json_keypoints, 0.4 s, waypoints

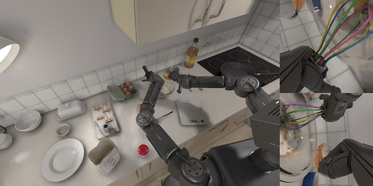R 719 24 122, 61 -33 -72, 67 70 25, 0, tips 15 31 105, 17 43 106, 4 40 103, -10 41 102, -22 46 92. L 781 219 108, 58 65 -50, -70 71 11, 9, tips 13 -2 105, 16 -25 71, 5 -23 66, -7 -20 64, -15 -29 83. Base. Camera 10 398 836, 65 -11 -75, -20 -98 -4
{"right": {"points": [645.9, 64.1, 208.6, 712.3, 17.5, 119.5, 725.7, 31.4, 124.5], "thumb": [15.1, 31.1, 104.9], "index": [17.4, 43.0, 105.7], "middle": [3.7, 40.1, 103.2], "ring": [-10.2, 41.2, 101.6], "little": [-22.5, 45.6, 92.0]}, "left": {"points": [711.6, 141.4, 167.5, 770.6, 229.4, 109.2, 791.1, 208.5, 105.9], "thumb": [13.0, -2.2, 104.9], "index": [16.4, -25.3, 71.1], "middle": [5.4, -23.2, 65.8], "ring": [-7.3, -19.6, 64.2], "little": [-15.0, -29.4, 83.4]}, "base": [0.0, 0.0, 0.000]}

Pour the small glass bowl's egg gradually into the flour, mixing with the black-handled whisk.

{"right": {"points": [657.8, 45.8, 215.3, 721.6, 4.4, 121.9, 735.2, 18.0, 127.3], "thumb": [15.8, 54.6, 94.6], "index": [16.1, 27.6, 99.7], "middle": [3.3, 38.5, 102.0], "ring": [-9.9, 40.0, 100.6], "little": [-23.9, 44.3, 91.1]}, "left": {"points": [689.5, 106.6, 166.4, 744.0, 197.2, 107.8, 763.6, 177.0, 101.9], "thumb": [12.5, -2.9, 105.0], "index": [16.5, -24.9, 69.1], "middle": [5.7, -23.5, 64.0], "ring": [-7.3, -19.1, 61.8], "little": [-14.1, -29.0, 82.8]}, "base": [-0.1, 0.2, 0.000]}
